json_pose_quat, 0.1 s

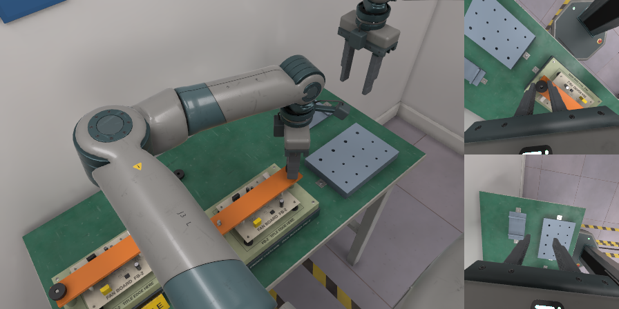R 561 -336 202, 0 0 -100, -100 -7 0, 60. L 485 -68 136, 0 0 -100, -79 61 0, 31. Base. Camera 106 295 819, 56 -31 -77, -56 -83 -7
{"right": {"position": [0.561, -0.336, 0.202], "rotation": [0.000, -0.732, 0.682, 0.001], "gripper": 0.060}, "left": {"position": [0.485, -0.068, 0.136], "rotation": [0.000, 0.441, -0.898, 0.001], "gripper": 0.031}, "base": [0.000, 0.000, 0.000]}

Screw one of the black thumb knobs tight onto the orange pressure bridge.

{"left": {"position": [0.484, -0.068, 0.134], "rotation": [-0.003, 0.133, -0.991, 0.001], "gripper": 0.022}}
